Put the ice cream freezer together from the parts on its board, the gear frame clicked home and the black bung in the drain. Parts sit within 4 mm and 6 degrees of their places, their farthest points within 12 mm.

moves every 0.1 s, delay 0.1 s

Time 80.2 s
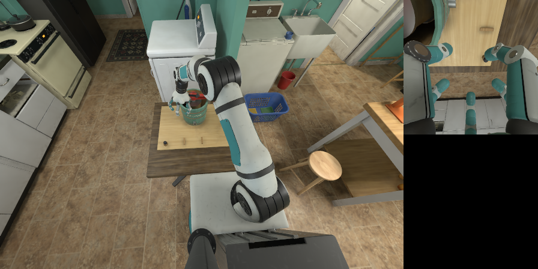C559 R467685405484598492429483432082t500445647i544486647m527537646r473537647l456486647e516567333

R475528477499484505500t500510500i489503500m493491500r507490500l511503500
R476533478499484505500t500511500i489503500m494491500r507490500l511504500
R477536480500484505500t500511500i495501500m497496500r503495500l505502500
R478539480500484505500t500511500i495502500m497496500r503496500l505502500
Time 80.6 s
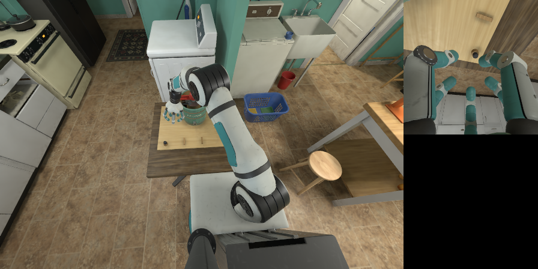C560 R455698395481597486449478417055t500458647i531490647m519526647r481526647l469490647e509573334

R479540480500484505500t500511500r501498500
R478540480500485505500t500502499i495502499m498496499r503496499l505501499
R478540481500487504500t500505498i491503497m495492497r505493497l509503497
R478540481499488504500t500503500i500499500m501500500r500500499l501500500
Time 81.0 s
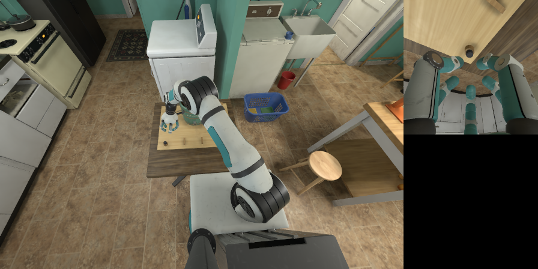C560 R445717386478596480472475407043t500467646i526492646m517523646r484523646l473491646e502586336

R479538481499490504500t500503499i498500499m499499499r501499499l502501499
R481535482500492503500t500505499i496501498m497496498r503496498l505502498
R486526487501494502500t500500501i503499501m501502501r498502501l497499501
R491517491500496502500
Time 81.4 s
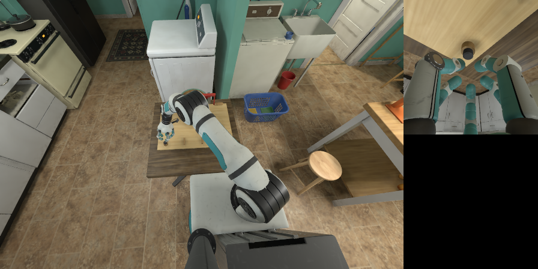C560 R436733379477594476487473405034t500473645i522492645m514519644r486519644l478493644e496601336

R497507495
R500501498
R501499499501500500500
hold
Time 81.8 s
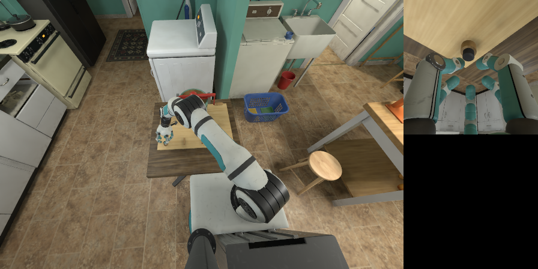C560 R434736377477594476489472404041t500471647i527491647m517523646r483523646l473491646e494605336

hold
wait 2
R501498500
hold
hold
